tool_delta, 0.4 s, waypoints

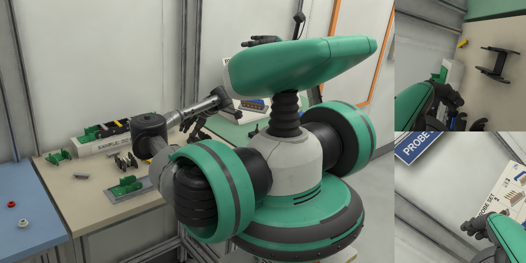R 185 264 1192, -92 10 39, 40 5 92, 96, tips 15 -12 123, 21 106 124, 4 106 125, -13 107 122, -28 104 102. L -17 597 1150, -49 86 -14, 26 -1 -97, 71, tips 15 -4 125, 24 -90 125, 6 -90 125, -10 -40 66, -21 -39 59. Base. Camera 1562, 2 45 89, 100 -4 0

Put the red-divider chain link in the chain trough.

R500500500 L486502567499500499501t500500500i500500500m500501500r500500500l500500501
